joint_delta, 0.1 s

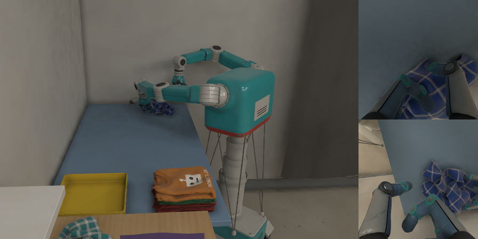R joints 106 29 -83 85 105 -83 84, 456 -12 151, 0 0 -100, 99 -14 0, 33, tips 0 -23 123, -17 0 79, 0 23 123, -98 0 106. L joints 82 17 -64 30 95 -71 -146, 642 72 13, 6 -37 -93, 98 18 0, 36, tips 0 25 123, -17 0 79, 0 -25 123, -98 0 106. Torso joints 354. Base. Camera -705 1567 786, 54 -75 -38, -80 -60 4

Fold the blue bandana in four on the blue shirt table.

R500500500499500500499500i500500501m500500500r500500500 L500499500498500501499488t500492500i500500500m500507501r500500500 B500500500
